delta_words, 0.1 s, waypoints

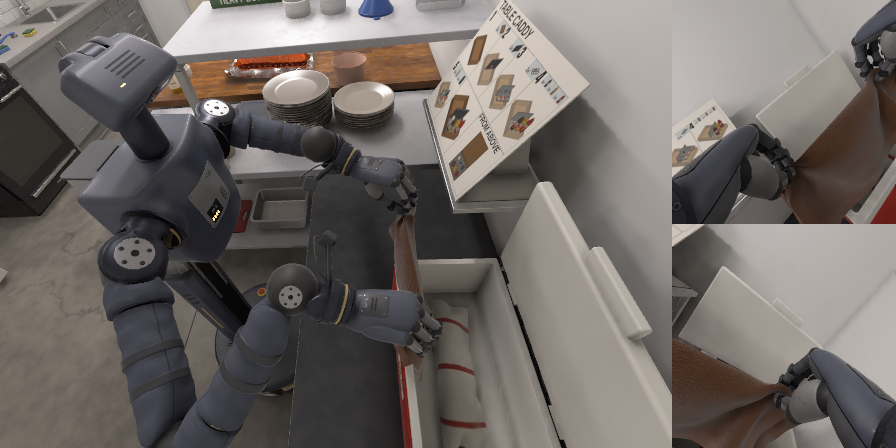R 92 507 178, 52 85 -11, 83 -53 -16, 2, tips 15 39 123, 21 56 126, 4 57 126, -12 49 122, -27 51 109. L 95 506 432, 48 85 -22, -77 53 36, 1, tips 18 -41 122, 22 -58 127, 4 -56 125, -13 -50 122, -28 -52 109. Base. Camera 848, -7 78 62, 100 9 0

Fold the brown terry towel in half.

R right 23 up 3 near 46 cw 1 tipright 1 close 2t502518493i500485495m501494497r500500500l500500500 L right 24 up 3 near 45 tipnear 1 close 1t499485494i498515494m500504498r500500500l500499500 B500500500
